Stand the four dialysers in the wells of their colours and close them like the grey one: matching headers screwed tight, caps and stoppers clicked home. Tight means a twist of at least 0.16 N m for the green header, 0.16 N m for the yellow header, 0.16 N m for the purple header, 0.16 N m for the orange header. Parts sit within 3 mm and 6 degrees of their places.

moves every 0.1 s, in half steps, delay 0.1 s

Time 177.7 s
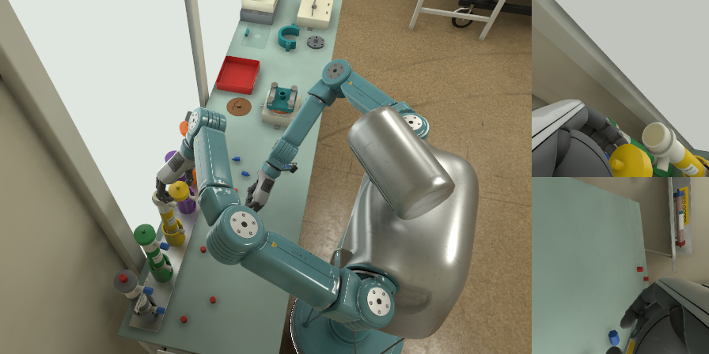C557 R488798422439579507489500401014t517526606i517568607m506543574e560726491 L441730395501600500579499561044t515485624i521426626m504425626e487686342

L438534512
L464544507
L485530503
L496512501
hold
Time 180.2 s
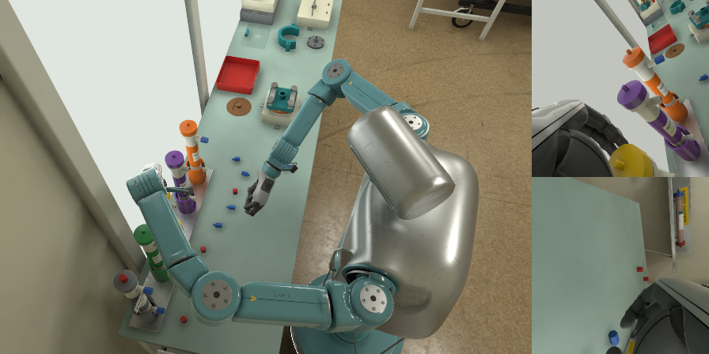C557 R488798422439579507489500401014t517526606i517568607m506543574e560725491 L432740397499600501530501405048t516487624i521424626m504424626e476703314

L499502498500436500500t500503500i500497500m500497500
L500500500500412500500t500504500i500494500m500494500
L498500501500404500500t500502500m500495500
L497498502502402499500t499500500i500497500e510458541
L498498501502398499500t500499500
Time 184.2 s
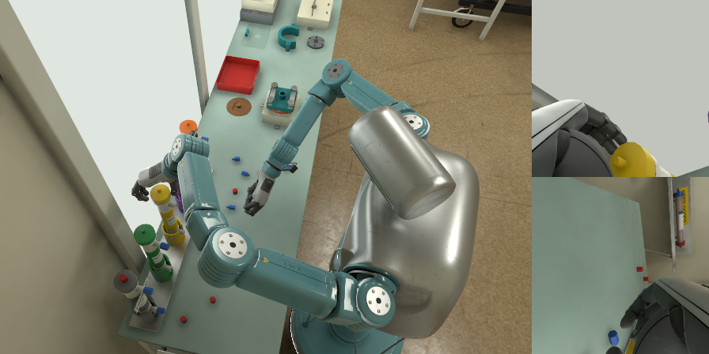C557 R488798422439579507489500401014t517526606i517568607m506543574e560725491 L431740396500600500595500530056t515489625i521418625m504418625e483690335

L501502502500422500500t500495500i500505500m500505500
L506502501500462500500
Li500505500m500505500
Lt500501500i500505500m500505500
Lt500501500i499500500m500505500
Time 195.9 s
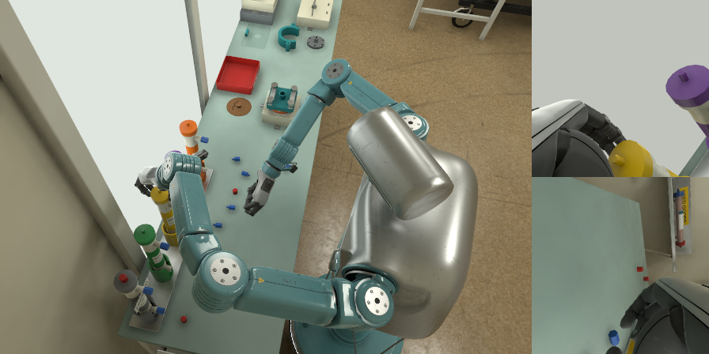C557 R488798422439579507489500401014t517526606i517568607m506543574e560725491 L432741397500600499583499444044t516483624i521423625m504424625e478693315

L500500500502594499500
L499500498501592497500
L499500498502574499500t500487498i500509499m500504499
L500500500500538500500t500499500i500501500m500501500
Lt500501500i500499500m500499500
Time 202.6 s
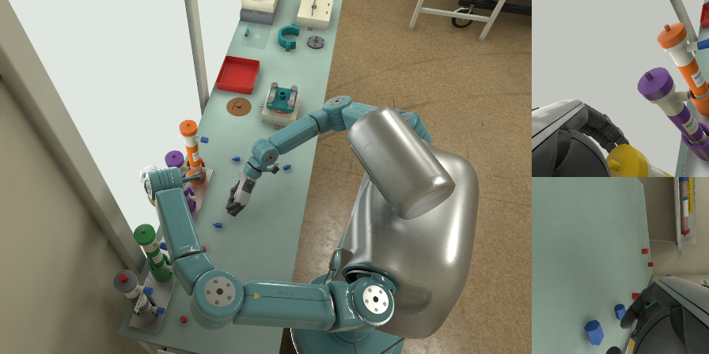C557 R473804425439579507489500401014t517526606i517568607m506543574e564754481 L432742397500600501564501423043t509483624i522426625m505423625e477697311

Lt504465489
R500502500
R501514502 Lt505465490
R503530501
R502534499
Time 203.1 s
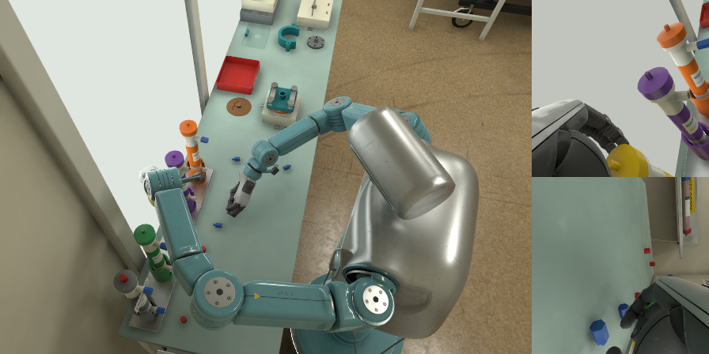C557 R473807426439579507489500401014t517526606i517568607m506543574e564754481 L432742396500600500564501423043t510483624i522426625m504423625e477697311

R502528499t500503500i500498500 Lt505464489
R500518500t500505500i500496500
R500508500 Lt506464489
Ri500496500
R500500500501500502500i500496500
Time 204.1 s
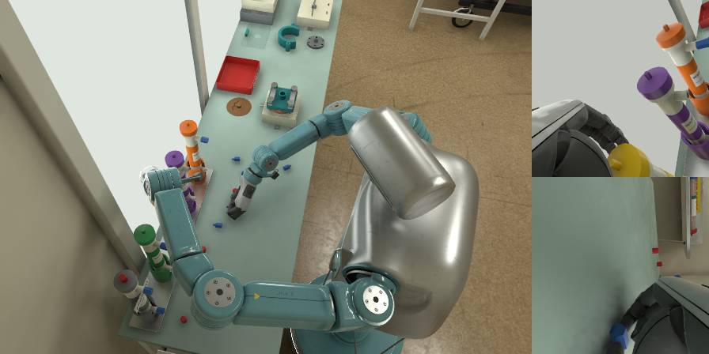C557 R474812425438579507489500401005t518532606i518560607m507543573e565757479 L432742396500600500563500423043t514483624i522426625m504424625e477697311

R497480495t501511495i502490495m500500497
R491452487t501508497i501492497m500500497
R482420469499500498500m500500497
R471398449499500496500m500500497
R462388436498500494500m500500497
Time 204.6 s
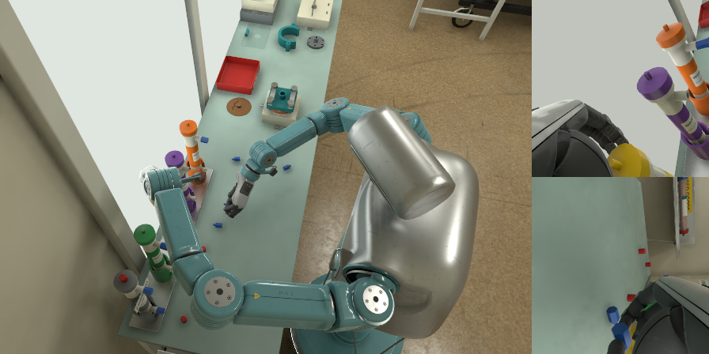C557 R470796419440579507489500401003t518534605i519559607m507543568e559752479 L432742396500600500563500423043t514483624i522426625m504424625e477697311

R460388428497502492500
R458388425497502492500m500500497
R453390426500500493500
R445396431500500493500 Lt506463489m500514496
R438402435m500501498
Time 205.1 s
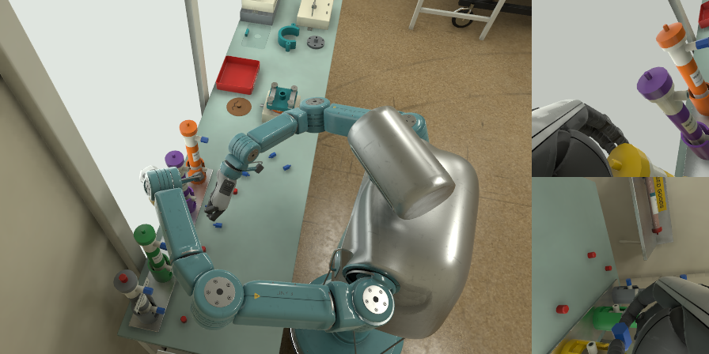C557 R458767400446584506488500401003t518534605i519560607m507543564e537739466 L432742396500600500563500423043t515483624i522426625m504424625e477697311

R439426454499502498500t501508496i501491495
R442456478t501511495i501489494m500501499
R462480494t501513494i501487493
R484494498t501514493i502486492
R498498501500500500500
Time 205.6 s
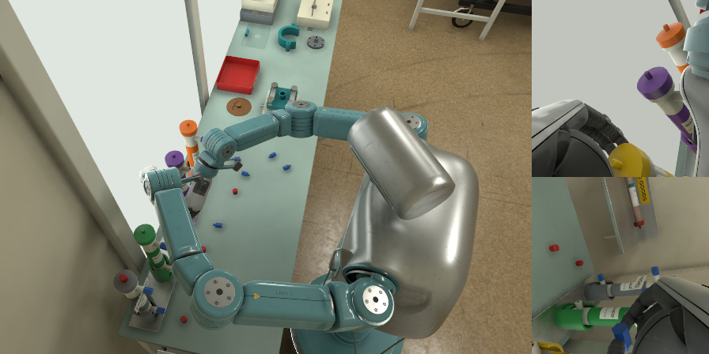C557 R446755393447584506487500401003t518534605i518559607m507545563e528730454 L432742396500600500563500423043t517483625i522426625m504425625e477697311

Rt501510495i502489494m500501499
R500500500t500506497i501493496 Lt502463488m501513496
hold
R493502500
R484500501499498503500
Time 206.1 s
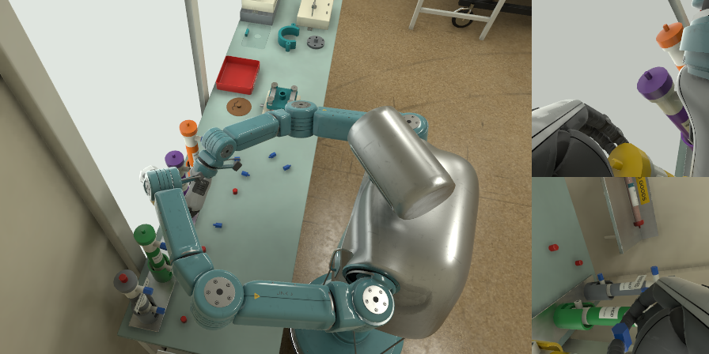C557 R446755393447585506488500401004t518534606i518559607m507546562e528730454 L432742396500600500563500423043t517483624i522426625m504424625e477697311

R478500503
R478500503500498500500
R485500503
hold
hold
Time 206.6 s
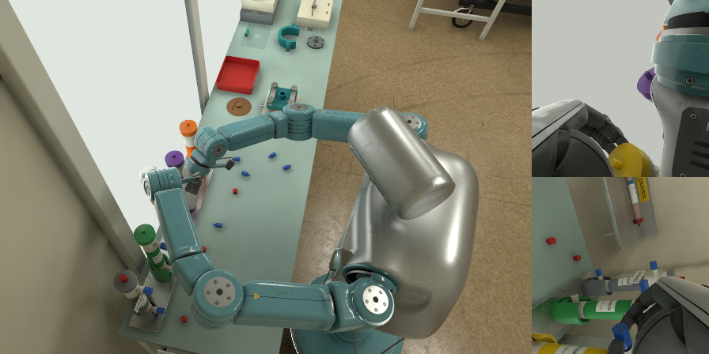C557 R441755393446584506489500401004t518534605i518559607m507546562e526729450 L432742396500600500564500423043t517483624i522426625m504424625e477697311

R492500503
R486500504t501509496i502490495m500500501
R482500505 Lt501464489i498523494
R480500506t500512494i502487493
R477500508t500514493i503485491
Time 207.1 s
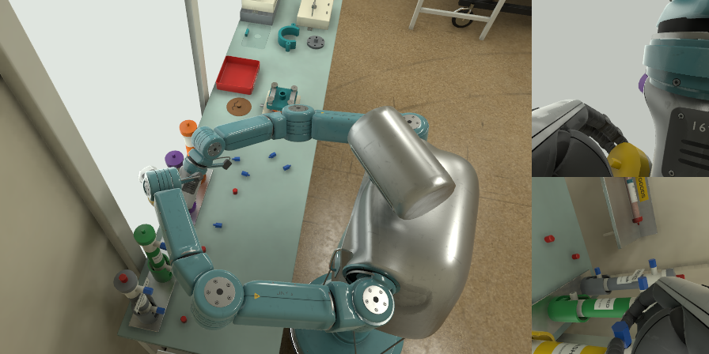C557 R439755393447584505490499401003t520534604i518559607m507546563e525728448 L431742396499600500564501423043t513481624i521424626m504422625e477697312

R474502512t500516492i504483490 Lt505467490i499525493m501517495
R474502512t500518491i504481488 L507500500499500498500
R473502513t500520490i505479487e494482487 Li500528492m501520494
Rt500521489i505478486 Lt507468489i500527493m501518496
Rt499520490
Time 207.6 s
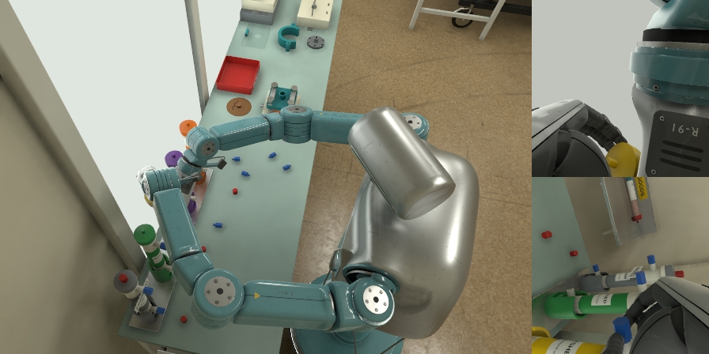C557 R436755393447584505490500400001t523537602i518560606m507546563e524725446 L430741396499600500564501423043t510478623i521422626m503419626e477698312

hold
R484502513
R486502512 Lt506477494i500521496m501515497
R497502509 Lt502492499i500508499m500505499
R511502505 Lt500501500i499500500m500501500
R521502503 Lt500502500i500499500m500499500
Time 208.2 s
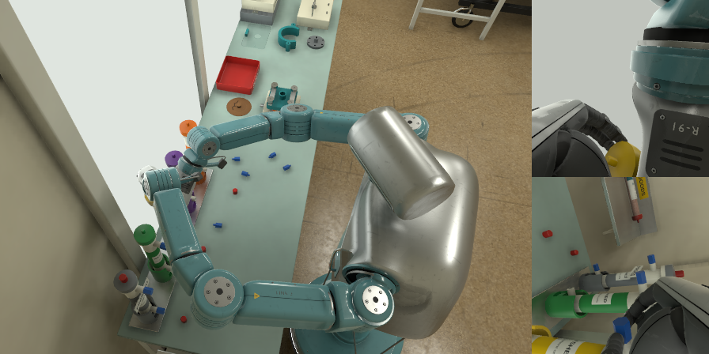C557 R437755394446584506489500401001t522537603i518560607m507546563e525726448 L431741396499600500564501423046t510478624i521419626m503416626e477697312

R525502498t499515492i504482489 Lt500502500i500499500m500499500
R519500497t500505497i501493496 Lt499501500i500498500m500498500
Rt501500499i500500499 L499494498t499504500i500495500m500495500
Rt501499500i500501499 L497472499t501508500i500495500m501496499e505478504
Rt501499501i500501499 L500446500500498500500t504509500i500497500m501499499e507468507
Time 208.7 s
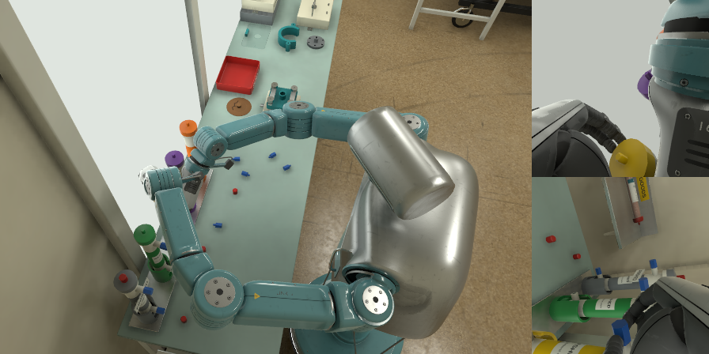C557 R441755394446584506489500401004t522535604i518562608m507546563e526728451 L432739396500600500564500423057t511486624i521415626m503412626e478695312

Rt500498500i500501499 L507434500500494500500t504506500i500501500m501503499
R504498499t500494500i500504499m500499502 L515434497500488500500t503501501i500503500m500504500
R517492496t497492501i499505499m500499505 L538424492500480500500
R532484493t496494501i499504500m500500506 L565412486500474500500t501498500
R547478491m500500506 L582406482500466500500e533428481
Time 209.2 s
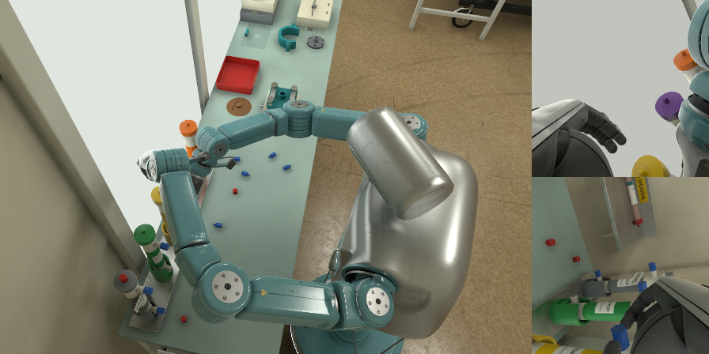C557 R444753393446584506489499401014t520527605i517567607m507545567e527728454 L440719395500600500574500433059t515491625i521416626m504416626e482684310

R554476491t498500501i500500501m500500505 L587410479499462498500e539424486
R542474494m500499505 L578434472499464498500
R522472497 L565466464499468498500
R508482497t499500500 L543516445499464498500
L526558430499460498500
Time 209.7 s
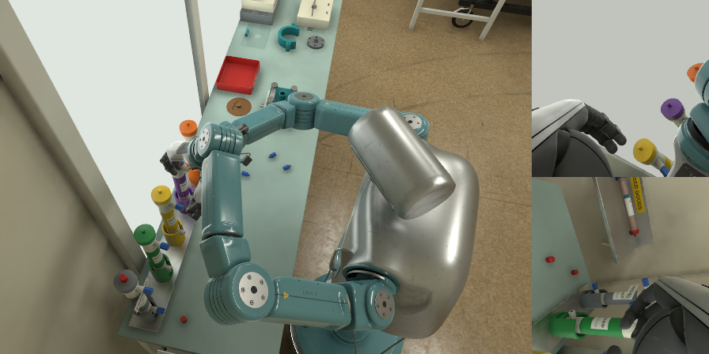C557 R453747392446584506489500401013t518527606i517567608m507544574e529726459 L458705387500600500591500458058t515490624i521417626m504416626e489671306

R499498498 L511590426499454498500
L499608426501448497500e495524463
L490616427502444499500e491528475
L486616428500444500500e486534486
L484618432499446498500e480542492
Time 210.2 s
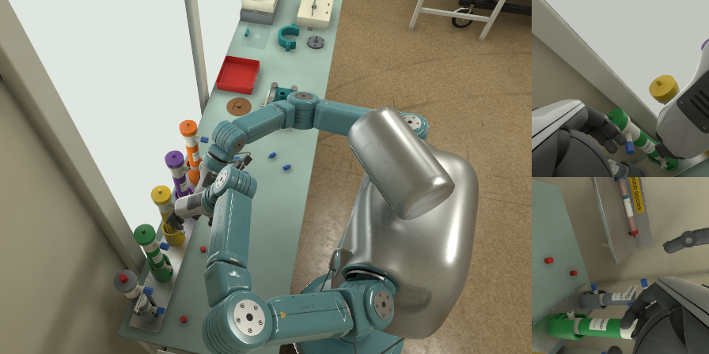C557 R453747391446584506489500401013t517527606i517567608m507544574e529726459 L459735365500600501600500509058t515490624i521417626m504416626e487678294

L480620434499446498500e478548495
L480620437500448500500e478552495
L479620435500450500500e479556494
L477618436500454500500e480560499
L476618439500458500500e483562497
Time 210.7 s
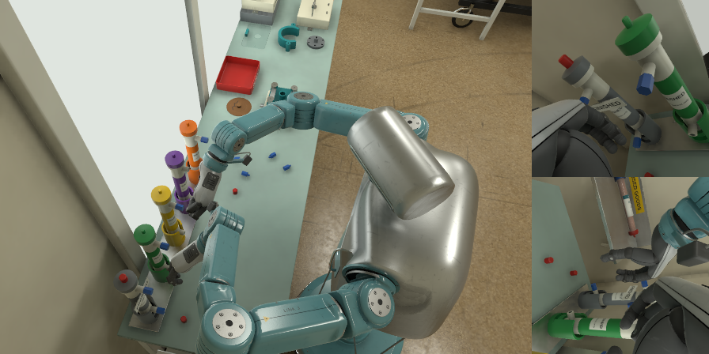C557 R453747391446584506489500401013t517527606i517567608m507544574e529726459 L453768347501600501585498553058t515490624i521417626m504416626e482693292

Re501494502 L475618440501462502500e486578490
L476616442498468501500e491584487
L480598448498478501500e497576485
L483576461501486502500e502560484
L490540481
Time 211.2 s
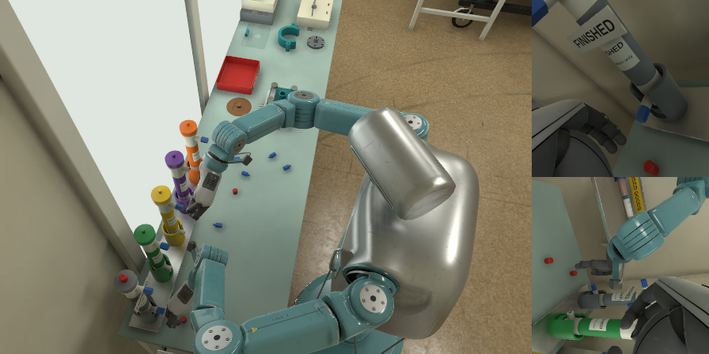C557 R453747391446584506489500401013t517527606i517567608m507544574e529726459 L447796333501600501568499573058t515490624i521417626m504416626e480713289

L498512494
hold
L500500500
hold
Lt500503500i500497500m500505498
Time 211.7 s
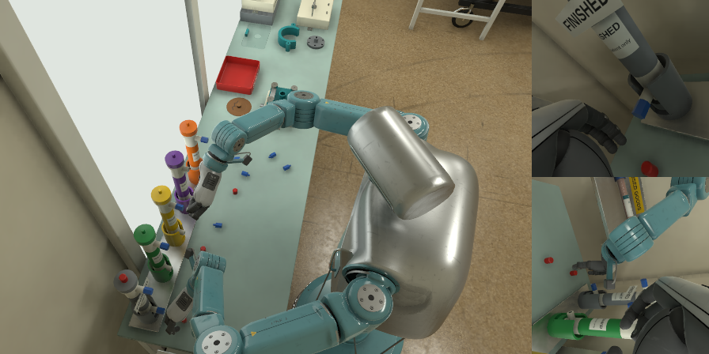C557 R453747391446584506489500401013t517527606i517567608m507544574e529725459 L447797332500600501568499574058t515490624i521417626m504416626e480714289

Lt500509501i498489501m500519489
Lt500517500i496482499m501537468
Lt500519499i495482498m502533460
Lt500514498m502518463
Lm501505479
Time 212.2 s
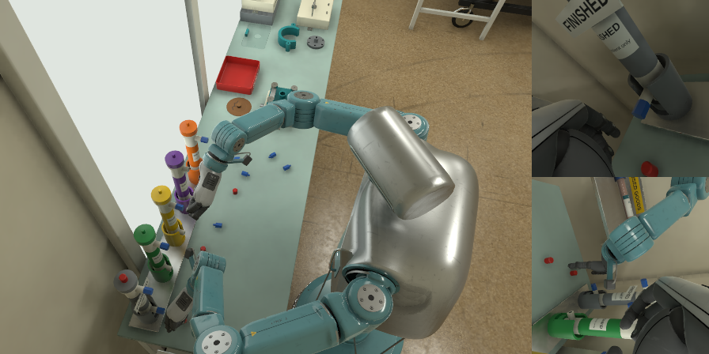C557 R453747391446584506489500401013t517527606i517567608m507544574e529725459 L447797332500600501568499574069t515510624i516396624m506456584e480714289

hold
Lm500500497
hold
Lm500500499
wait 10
R510518519499512496500t500499500i500501500 Lt500497501i499509502
R520540542499526491500 Lt500491502i499515502
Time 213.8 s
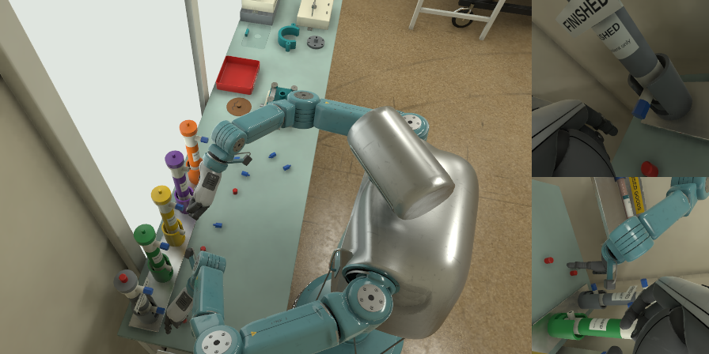C557 R453747392447584506488499401014t517527606i517567608m507544574e530726460 L447797332500600502568499574072t515512623i516395624m506456574e480714289

R529562562494548484500 Lt500489502i500516497
R534574576491566479500 Lt500489501i500512493
R535578578487578477500 Lt500491498i500510485
R534576576483584475500 Lt500491494i501510486
R533574574478586478500 Lt500490488i502510490
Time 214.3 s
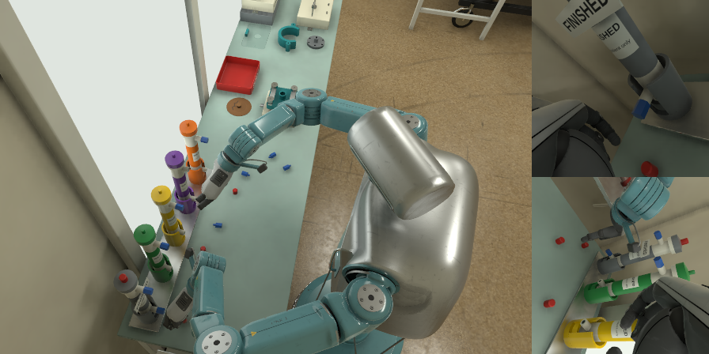C557 R461763409467592522444499417015t517526606i517568608m507544574e538734470 L447797332500600502568499574047t515498625i515417618m506456574e480714289

R533574574476586482500 Lt501489484i502510496
R534578576474586486500 Lt501490487i501508499
R533582579472584490500 Lt501489493
R535588578473578496500 Lt501490497
R535592575477570498500e566546516 Lt499499499i500504499
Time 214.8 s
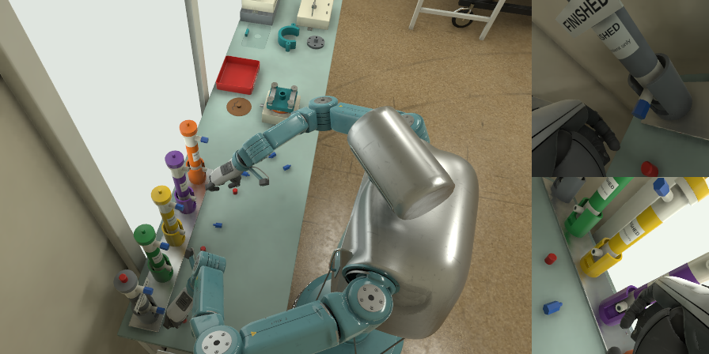C557 R473787431499600510400500490015t517526606i517568608m507544574e555751476 L447797332500600502568499574021t517480607i517431608m506456574e480714289

R528582556486548500500e553534511 Lt500493498i502511496m500500497
R518564534493524500500e534524504 Lt500500499i500500501m501500500
R507536514497510499500 Lt501498500i500497501m500500501
Lt501499501i499494502
R500500500
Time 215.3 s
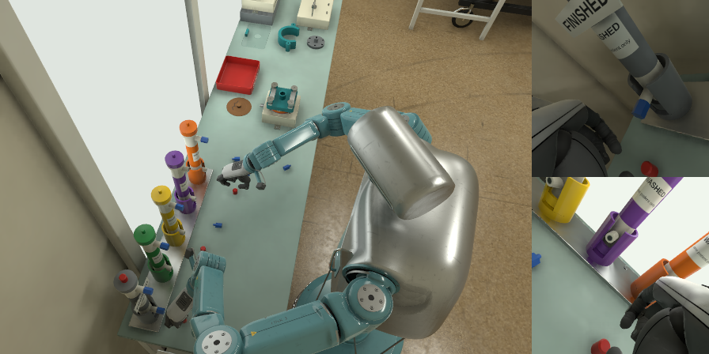C557 R478804442501600500402501521015t517526606i517568608m507544574e563757478 L447797332500600501568499574015t517476606i518434608m507457574e480714289

Lt500499500
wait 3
L500502500
L496516501
L493534500497498499500
L493546500
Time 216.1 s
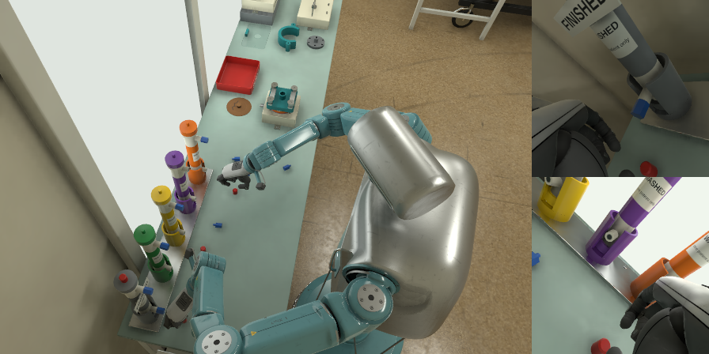C557 R478804442501600500402501522015t517526606i517568608m507544574e563757478 L447799332500600501568499574015t517474606i517432608m506456574e480714289

L494552502
L496544501
L498534501t500497500i500503500
L498518501t500495500i500505500
L500508500
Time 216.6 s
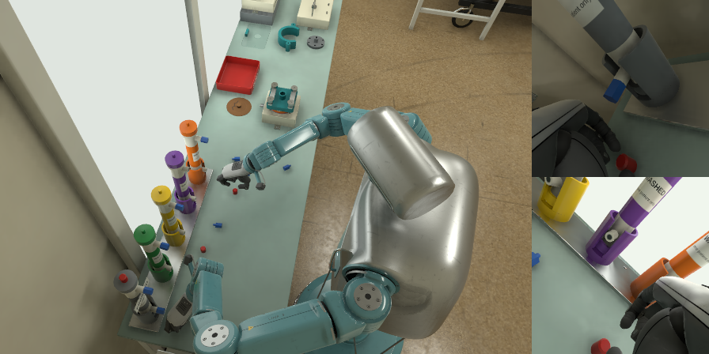C557 R478804442501600500402501522015t517526606i517568608m507544574e563757478 L445810332500600500567500574014t517474606i517432608m506456574e479721293

Li500505500
Li500505500
Lt500499500i501505500
Lt500498500i501505500
Lt501497498i501505497m500500499
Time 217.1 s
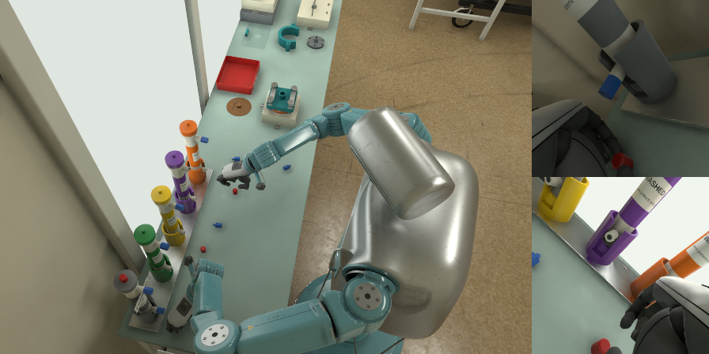C557 R478804442501600500402501522015t517526606i517568608m507544574e563757478 L445811332500600500567500574006t517469607i518440608m506457574e479722294

Lt502487493i503513492m500500497
L500496500t503478487i504520485
L502472506t503477486i504521484m500500497
L503444515t503475485i502524482m500500497
L505414530499504498500m500500497
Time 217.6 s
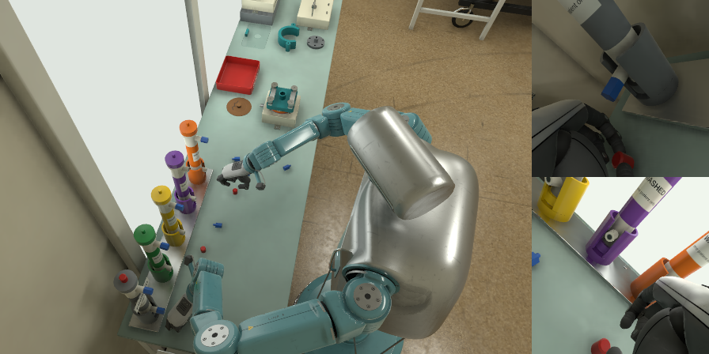C557 R478804442501600500402501522015t517526606i517568608m507544574e563757478 L445807333500600500567500574003t518467606i519441608m506456571e479719293

L509390547499508498500m500500497
L513378559500510500500m500500497e495440518
L514378565500512500500e496436527
L511378567500514500500m500500497e498440533
L504378567500514500500e500442536
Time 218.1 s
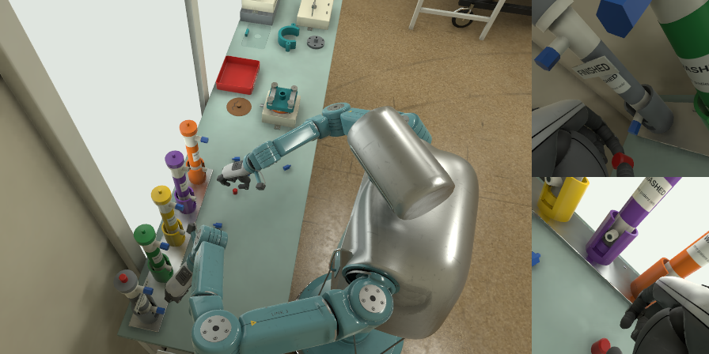C557 R478803442501600500402501522015t517526606i517568608m507544574e563757478 L448777347500600500573500568003t518467606i518441609m506456567e478704297

L490380564499514498500m500500497e502444539
L475378560499514498500e507440539
L453382548500514500500
L432390538500512500500m500499499
L422410528500510500500
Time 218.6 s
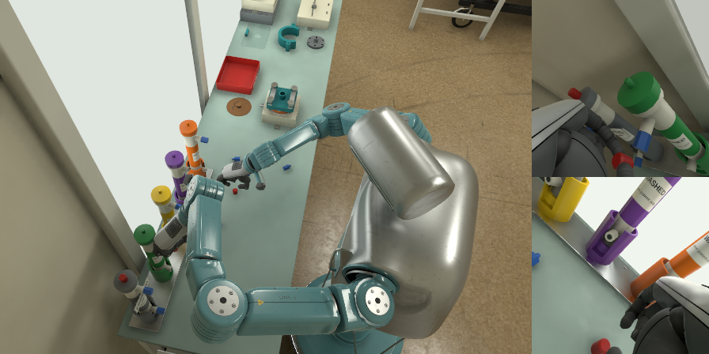C557 R478804442501600500402501522015t517526606i517568608m507544574e563757478 L443747362501600500581500559003t518467606i518441609m506456563e479692306

L422434520
L441474513501504502500
L462506508
L481514500
hold
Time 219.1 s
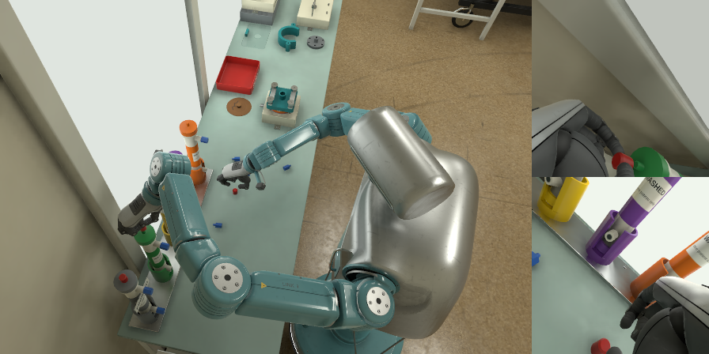C557 R478804442501600500402501522015t517526606i517568608m507544574e563757478 L426733367501600500584499554004t518467606i518441609m506455563e480689315

L500502500
hold
hold
hold
L500504500497500499500
L501506502494500499500
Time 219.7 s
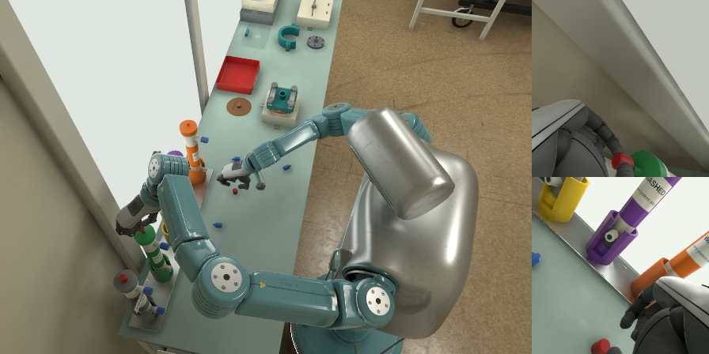C557 R478804442501600500402501522015t517526606i517568608m507544574e563757478 L425734367501600500584499554004t518467606i518441609m506455563e479689315

L502508503493500500500
L502508503493500500500e503494512
L501516502
L500522500
L502518499
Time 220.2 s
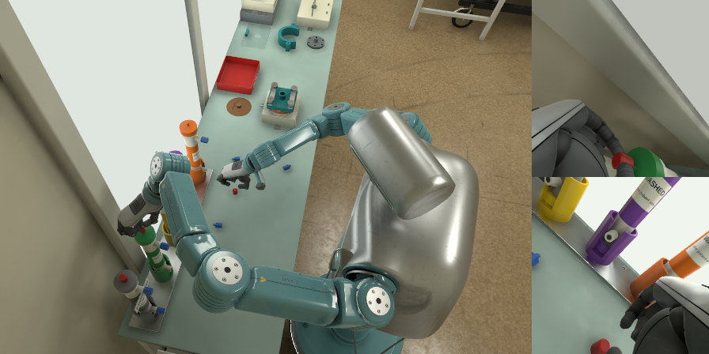C557 R478803442501600500402501522015t517526606i517568608m507544574e563757478 L426738367501600495584502554004t518467606i518441609m506455563e479690317

L500506500
hold
hold
L500504500
L500510500
L500514500
